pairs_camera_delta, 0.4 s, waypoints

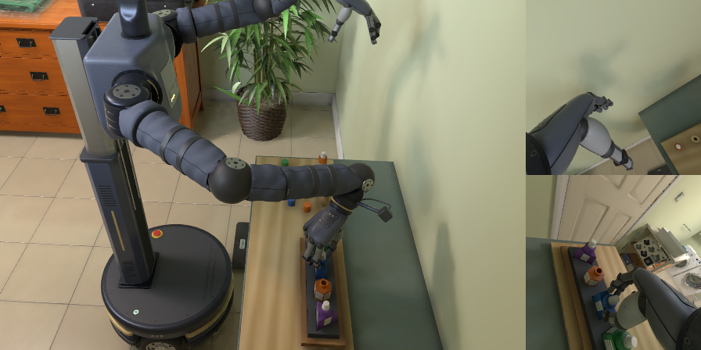R 147 204 1104, -2 75 66, -78 40 -48, 32, tips 14 24 125, 24 70 125, 6 70 126, -10 41 58, -22 41 53. L 249 -377 1236, -2 75 66, -100 -3 1, 96, tips 15 12 123, 21 -106 124, 4 -106 125, -13 -107 122, -28 -104 102. Base. Camera 985, 2 -75 -66

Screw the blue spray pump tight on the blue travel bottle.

R: position x=+0 y=+0 z=-1 rotation rx=+0.8 ry=-13.3 rz=-11.8 grip=+1 thumb thumb_x=+0 thumb_y=+0 thumb_z=+0 index index_x=+0 index_y=+0 index_z=+0 middle middle_x=+0 middle_y=+0 middle_z=+0 ring ring_x=+0 ring_y=+1 ring_z=+6 little little_x=+1 little_y=-2 little_z=+5 | L: position x=+0 y=+0 z=+0 | base forward=+0 left=+0 turn_left=+0.0
